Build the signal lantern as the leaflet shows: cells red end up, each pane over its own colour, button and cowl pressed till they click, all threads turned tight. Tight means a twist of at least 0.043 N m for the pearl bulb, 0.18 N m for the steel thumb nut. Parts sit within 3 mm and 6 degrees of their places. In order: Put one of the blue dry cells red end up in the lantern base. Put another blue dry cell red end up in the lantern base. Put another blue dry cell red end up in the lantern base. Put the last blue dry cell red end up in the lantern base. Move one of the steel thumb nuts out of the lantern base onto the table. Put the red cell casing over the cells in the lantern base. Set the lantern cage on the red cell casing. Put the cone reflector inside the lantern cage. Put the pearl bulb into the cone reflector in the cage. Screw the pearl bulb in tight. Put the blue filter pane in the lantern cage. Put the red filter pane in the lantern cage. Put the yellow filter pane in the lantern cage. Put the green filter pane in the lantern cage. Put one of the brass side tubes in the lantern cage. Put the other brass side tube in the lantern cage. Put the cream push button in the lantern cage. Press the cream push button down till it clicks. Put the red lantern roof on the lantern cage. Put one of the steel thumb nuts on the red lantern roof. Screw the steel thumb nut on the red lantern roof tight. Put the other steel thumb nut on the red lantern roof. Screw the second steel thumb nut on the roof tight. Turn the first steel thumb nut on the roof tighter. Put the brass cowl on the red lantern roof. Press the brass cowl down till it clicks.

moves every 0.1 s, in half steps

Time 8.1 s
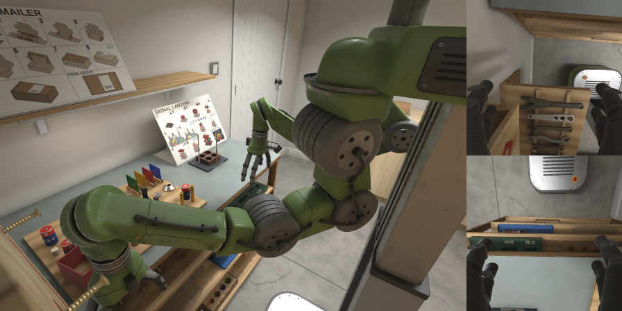C529 R528629451500600500446500416126t518426647i518574647m482574647r482426647e597594431 L452629317500600500554500584126t518574647i518426647m482426647r482574647e522590339

R503500501 L503498501t500499500i500501500m500501500r500499500
R497504514 L502500516501510502500t500494500i500506500m500506500r500494500
R490508536e491500504 L502502540501526504500t500488500i500512500m500512500r500488500e509518512
R482514565e490494506 L501504570504546505500t500489500i500512500m500512500r500488500e512526519
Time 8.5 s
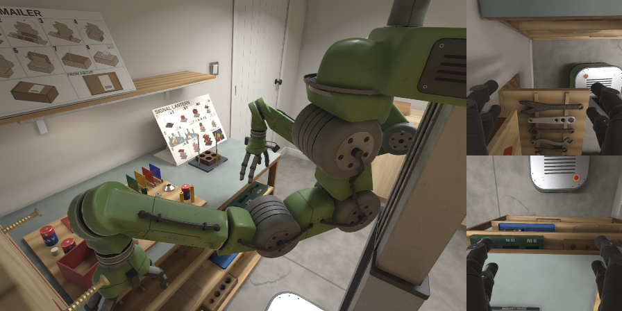C529 R527630456500600500446500416126t518426647i518574647m482574647r482426647e595594431 L452629323499600501564500577115t518565647i518435647m482435647r482565647e523591340

R477520590499500498500 L500508596506560504500t500491500i500511500m500511500r500489500
R481518606499500496500 L501508609506568504500t500494500i500511500m500511500r500489500
R496514613496500495500 L501512613505572502500t500495500i500511500m500511500r500489500
R520506612 L500508611505574502500t500495500i500511500m500511500r500489500
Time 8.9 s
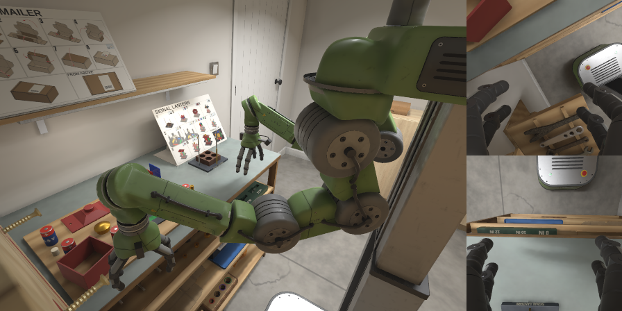C529 R524634477503600497446499416126t518426647i518574647m482574647r482426647e586591438 L452631345498600505593500538093t518557647i518448647m482448647r482552647e526594345

R541502606 L502508611504572500500t500493500i500511500m500511500r500489500
R557500598 L505504607503572501500t500492500i500511500m500511500r500489500
R569498591505500502500 L506502605503572501500t500492500i500511500m500511500r500489500
R576494587506500504500 L509500602500574500500t500491500i500512500m500512500r500488500
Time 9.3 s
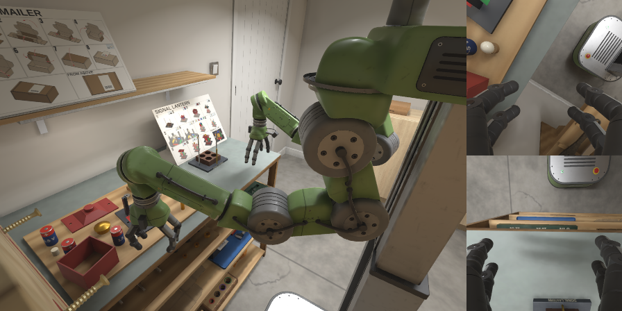C529 R536634497502600498446499416126t518426647i518574647m482574647r482426647e586590444 L453633367501600506599500487071t518548647i518461647m482461647r482539647e525593350

R583492582506500504500 L509498602500574500500t500491500i500512500m500512500r500488500
R587490576506498504500 L510496599498572501500t500491500i500512500m500512500r500488500
R591486570504498505500 L510496599499572503500t500490500i500512500m500512500r500488500
R595484564505500507500 L510496599499572503500t500488500i500506500m500506500r500494500
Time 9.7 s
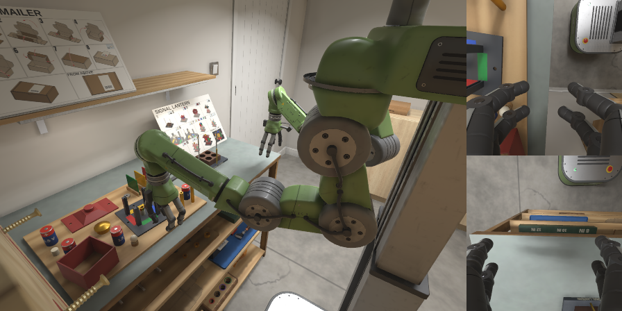C529 R553631513498600500447499415126t518426647i518574647m482574647r482426647e590590447 L454632388503600503579500438046t518536647i518474647m482474647r482526647e522591356

R597484557507500506500 L510496599501572502500t500488500i500505500m500505500r500495500
R601486551507498506500 L510496599501572502500t500494499i500502499m500502499r500498499
R603484546507498506500 L510494599501572502500t500493498i500513497m500513497r500488497
R607486538505498507500e515500505 L511496601501572502500t500497500i500501500m500501500r500499500e481476550
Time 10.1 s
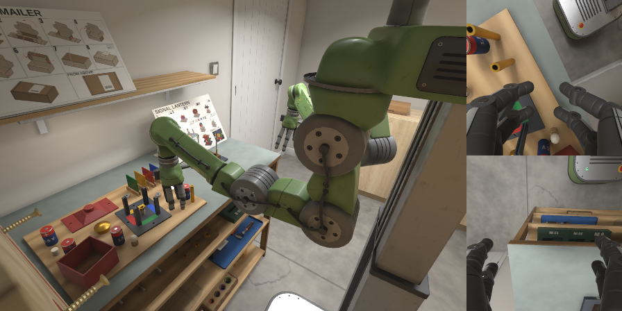C529 R574629524492600504448500415126t518426647i518574647m482574647r482426647e595589449 L456632409503600501538499407028t518525646i518482646m482482646r482519645e518587365

R610488529505498507500 L511494601501572504500t500496500i500505499m500505499r500495499e481474552
R613494515505498507500 L510498599501572504500t500489498i500511496m500511496r500488496
R614502495507498506500 L510500599501572504500t500499501i500496501m500496501r500504501
R604510471506498504500 L508502593503568501500t500501501
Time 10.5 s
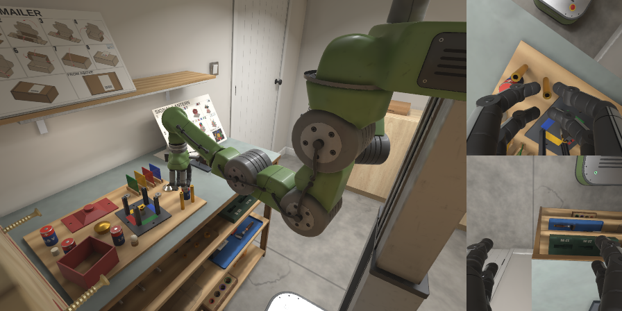C529 R597628526486599508449500414126t518426647i518574647m482574647r482426647e601589448 L459632430501600499487499401019t518519646i518485645m482485645r482515645e514582377

R593520445503500501500 L506504583503562501500
R576528426499504496500 L504512561503548503500
R563532414494504490500 L504518537503530503500
R551528410490504485500 L502516516503514501500
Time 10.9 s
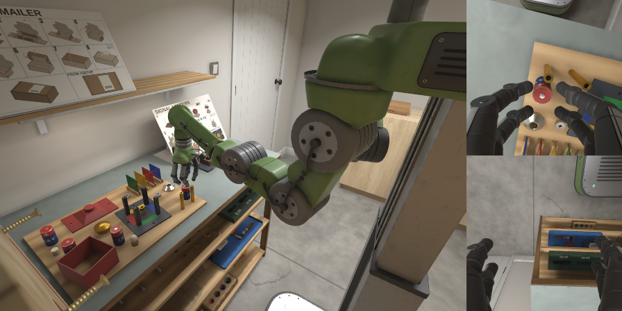C529 R612634511489599507448500415126t518426647i518574647m482574647r482426647e602592436 L460634442500600499458500409029t518522647i518478647m482478647r482522647e511580385

R542524415489504483500
R534520431490504485500
R525514448491502486500 L499500496
R516508468
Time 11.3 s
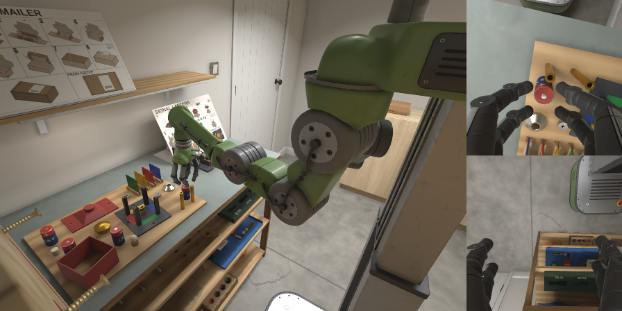C529 R619638498499600501446500416126t518426647i518574647m482574647r482426647e600592425 L459635442500600500457500410029t518522647i518478647m482478647r482523647e511581386

hold
hold
R499500498
hold
hold
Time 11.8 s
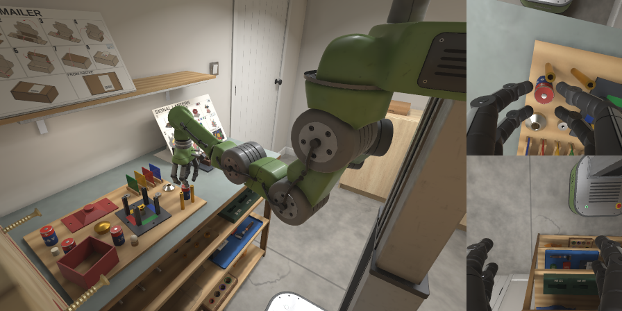C529 R619638497500600500446500416126t518426647i518574647m482574647r482426647e599592424 L459635443500600500457500410029t518522647i518478647m482478647r482523647e511581386

hold
R502498495 L502498495
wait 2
L501498497
hold
L499502498
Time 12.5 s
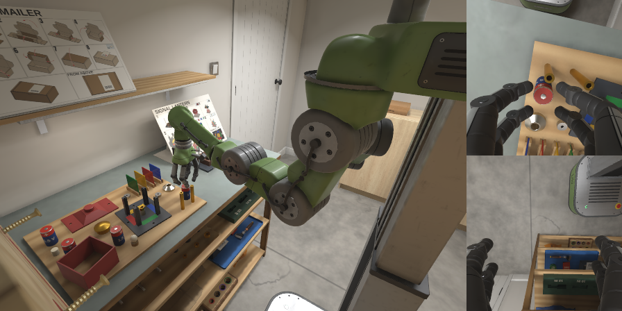C529 R619638497500600500446500416126t518426647i518574647m482574647r482426647e599592424 L459635442500600500457500410029t518522647i518478647m482478647r482523647e511581386

L494518502
L491532505
L495536504
L498530501
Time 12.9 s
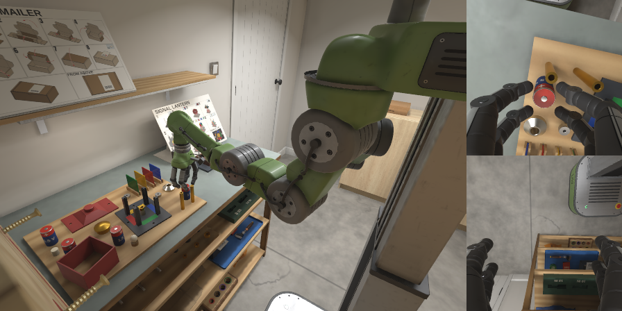C529 R619638497500600500446500416126t518426647i518574647m482574647r482426647e599592424 L458640443500600500457500410029t518522647i518478647m482478647r482523647e510583387

L501518497
hold
hold
Lt500496500i500504500m500504500r500496500
